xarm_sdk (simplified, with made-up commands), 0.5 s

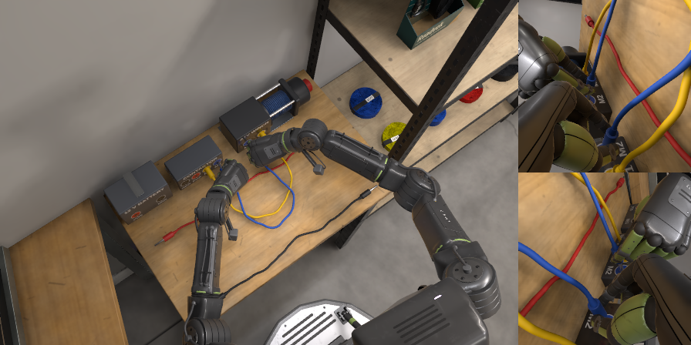R 640 -120 47, 58 1 -81, 0 100 1, 3, tips 14 34 124, 16 59 126, 7 45 63, -10 44 56, -22 42 50. L 638 -17 45, 67 -2 -74, 4 100 0, 4, tips 14 -32 125, 16 -58 125, 7 -45 63, -10 -43 56, -22 -42 51. Base. Camera 175 210 1408, 28 -21 -94, -58 -81 1
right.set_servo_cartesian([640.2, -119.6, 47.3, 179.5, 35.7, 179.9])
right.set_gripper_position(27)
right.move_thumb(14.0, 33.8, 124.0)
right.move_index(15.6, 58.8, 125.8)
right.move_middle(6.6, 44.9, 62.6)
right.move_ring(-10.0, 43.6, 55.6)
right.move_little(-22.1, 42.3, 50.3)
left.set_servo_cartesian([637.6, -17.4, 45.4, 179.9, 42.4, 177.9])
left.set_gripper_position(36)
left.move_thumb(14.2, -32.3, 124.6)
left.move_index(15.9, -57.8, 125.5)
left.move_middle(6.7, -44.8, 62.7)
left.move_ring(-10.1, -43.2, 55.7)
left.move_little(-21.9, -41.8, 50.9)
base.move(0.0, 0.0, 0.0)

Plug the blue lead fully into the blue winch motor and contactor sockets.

right.set_servo_cartesian([649.8, -119.6, 48.4, 179.6, 35.8, 179.9])
right.set_gripper_position(0)
right.move_thumb(17.8, 53.3, 117.0)
right.move_index(19.1, 39.3, 118.3)
right.move_middle(6.6, 44.8, 62.9)
right.move_ring(-10.3, 42.9, 56.0)
right.move_little(-21.7, 42.3, 50.7)
left.set_servo_cartesian([646.4, -16.7, 45.7, 179.9, 42.4, 177.9])
left.set_gripper_position(0)
left.move_thumb(16.8, -52.8, 117.6)
left.move_index(18.9, -40.3, 118.5)
left.move_middle(6.7, -44.9, 62.9)
left.move_ring(-10.4, -42.7, 55.8)
left.move_little(-21.3, -41.1, 51.2)
base.move(-0.1, 0.0, 0.0)
